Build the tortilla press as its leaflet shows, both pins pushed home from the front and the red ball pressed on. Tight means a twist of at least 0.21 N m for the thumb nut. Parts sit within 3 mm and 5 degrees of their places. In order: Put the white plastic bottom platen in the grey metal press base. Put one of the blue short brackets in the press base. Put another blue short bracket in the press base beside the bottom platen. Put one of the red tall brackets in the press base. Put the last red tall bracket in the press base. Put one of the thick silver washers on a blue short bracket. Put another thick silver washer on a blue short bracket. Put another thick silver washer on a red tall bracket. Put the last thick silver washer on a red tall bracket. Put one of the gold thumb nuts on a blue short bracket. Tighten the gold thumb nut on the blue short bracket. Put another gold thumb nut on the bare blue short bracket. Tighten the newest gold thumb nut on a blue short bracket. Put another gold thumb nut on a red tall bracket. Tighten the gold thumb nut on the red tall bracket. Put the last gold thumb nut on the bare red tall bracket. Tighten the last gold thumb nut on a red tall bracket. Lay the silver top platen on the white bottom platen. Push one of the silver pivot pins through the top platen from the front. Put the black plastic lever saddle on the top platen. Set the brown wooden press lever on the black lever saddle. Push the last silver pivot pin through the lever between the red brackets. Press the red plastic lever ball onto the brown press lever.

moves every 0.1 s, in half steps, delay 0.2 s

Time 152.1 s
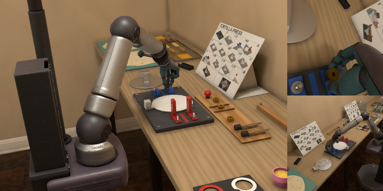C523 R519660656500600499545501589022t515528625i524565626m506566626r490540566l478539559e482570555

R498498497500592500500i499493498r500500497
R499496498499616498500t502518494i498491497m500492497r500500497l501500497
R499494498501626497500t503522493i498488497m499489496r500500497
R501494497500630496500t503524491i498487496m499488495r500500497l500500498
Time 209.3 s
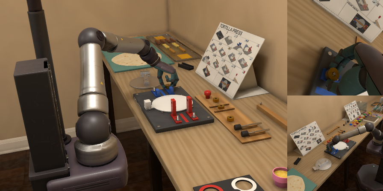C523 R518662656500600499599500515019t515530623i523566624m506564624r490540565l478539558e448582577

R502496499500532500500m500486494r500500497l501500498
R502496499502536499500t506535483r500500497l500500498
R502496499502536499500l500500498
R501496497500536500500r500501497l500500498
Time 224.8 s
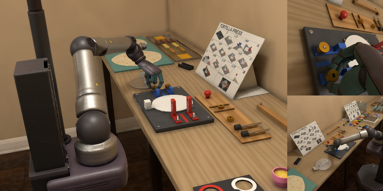C523 R503660652500600500592500462023t511526624i524566625m506564624r490540560l478540554e437589581

R498500497500368500500t500500499
R499500498502372499500
R498500497502384499500t501499500m500501501r500500502l500500502
R499498498503396501500t502500500i500499500m501502501r500500506l501499504
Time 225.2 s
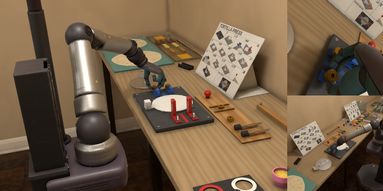C523 R503660652499600499594501534029t513524624i524569625m506567624r490540560l478540554e440573567

R499496498503418501500t502504501i500496500m501498501l501499505
R502494499504442500500m500496500
R499494498i500495500m500496500
R499496498502492499500t500502500i500499500m500499500
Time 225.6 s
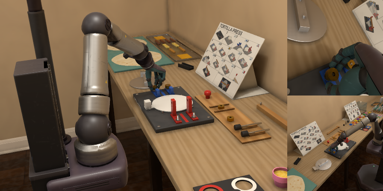C523 R503660652499600499555501583028t514525624i524568625m506568625r490540565l479539558e459565556

R499498498500522500500t502516495i499493498m500494498r500500499l500501499
R499500498498552501500t503529489i498487496m499488495r500500497l500500497
R499498498500576500500t504533486i497484494m499487494
R499498498500598500500t504529488i497485495m499489495r500500497l501500497
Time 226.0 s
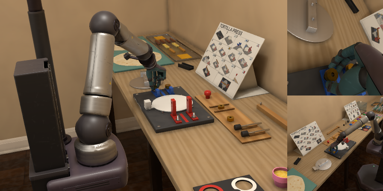C523 R503660652500600500547500588021t515528624i524565625m506564625r490540566l479539559e464564554

R500496500502614499500t505528489m500489495r500500497
R500496500501628497500t505526490m500490496l501501498
R502496499499632498500t505524492i498487496m500491497r500500497l500500498
R502496499499634498500t505522493i499490497m500493498l500500498
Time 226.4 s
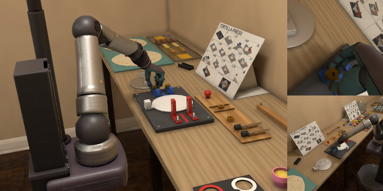C523 R502660651498600500589502546017t513530624i524564625m506562624r490540561l479539555e440573566

R503496501499632498500t505519494i499491498m500494498r500501497l500500498
R502496499499602498500t505517495i499493498m500495498l500501498
R502498499499560498500t505514496i499494498m500497498
Rt505512497i499495499m500497499r499501498l500501499
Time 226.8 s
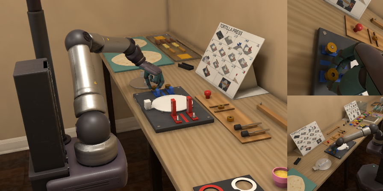C523 R502660651499600500598501479018t513529624i524563625m506562624r491540559l479540553e436585578

Rl500501499
Rt505514496i498493498m500495498r499501499
R499498498r500502499l500501499
hold
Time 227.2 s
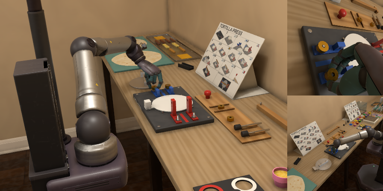C523 R502660651500600500589500455019t513529624i524564625m506563625r490542556l478541551e438591583

hold
hold
hold
R499498498
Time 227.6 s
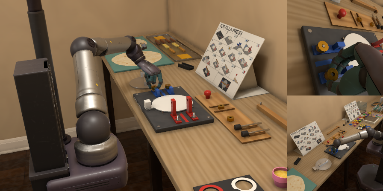C523 R502660651500600500589500455019t514529624i523564625m506562624r490543556l478542551e438591583

hold
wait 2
R502498499500506500500t502508498i500495499m500497499
R504498500500504500500t500501500i500499500m500499500
R506496499500468500500t500498500i500502500m500502500
